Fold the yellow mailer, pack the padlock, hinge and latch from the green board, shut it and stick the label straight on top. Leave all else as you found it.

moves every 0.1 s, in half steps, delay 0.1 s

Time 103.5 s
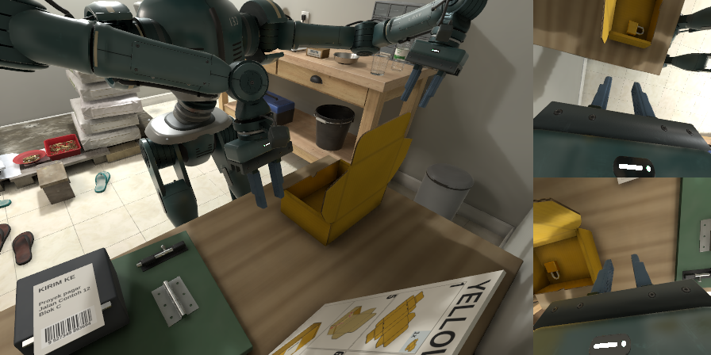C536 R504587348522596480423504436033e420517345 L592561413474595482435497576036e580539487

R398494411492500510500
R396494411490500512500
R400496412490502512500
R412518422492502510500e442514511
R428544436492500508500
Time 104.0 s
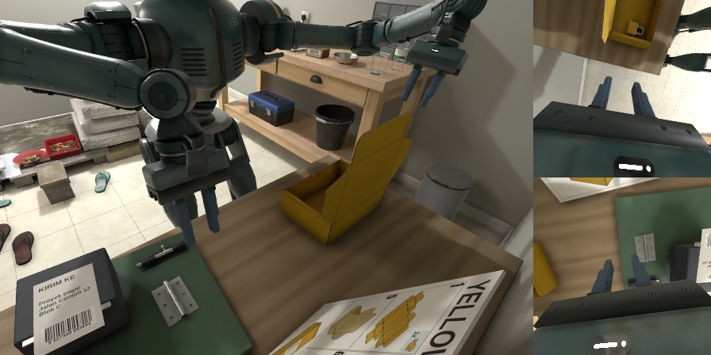C536 R477586325514595474424493436033e395520347 L592561413475595482435497576036e580539487

R457570463496500506500
R484584488
R498556500
R502520502
hold
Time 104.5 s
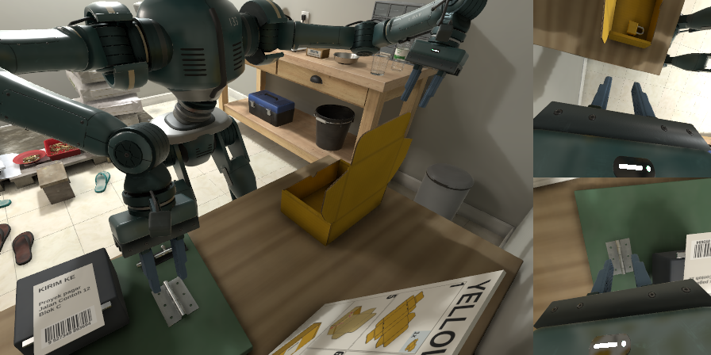C536 R467601316509595471424488436033e391526347 L592561412475595482435497576036e580539487

R500500500
hold
hold
R500528502498502500500
R500554502498504500500
R498556500
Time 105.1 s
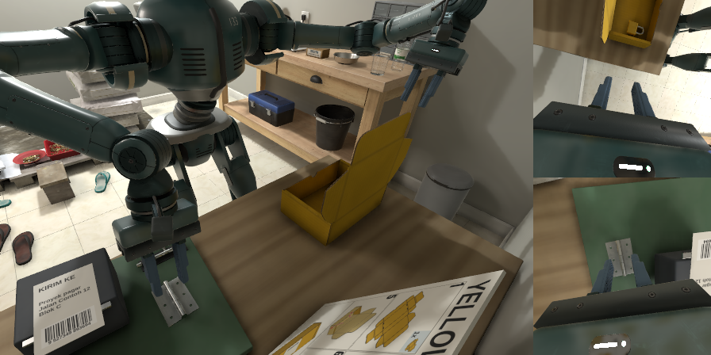C536 R467605316509595470423488437033e392527346 L592561413475595482435497576036e580539487

R498538500e506524496
R500520502e500518498
hold
hold
R500504500500500500468
